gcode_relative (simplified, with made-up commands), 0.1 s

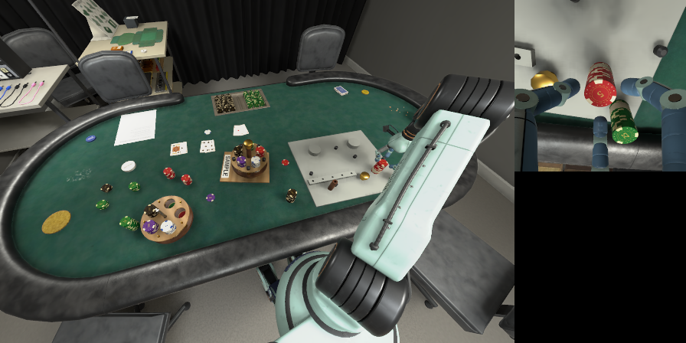R 221 -565 856, 0 0 -100, -53 -85 0, 53, tips 0 -34 147, 30 17 146, -30 17 146. Base. Camera 39 179 1477, 51 -25 -83, -44 -90 0

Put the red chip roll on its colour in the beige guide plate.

G91 G1 X0.1 Y-0.1 Z-7.5 A0.0 B0.0 C0.0 S52.9
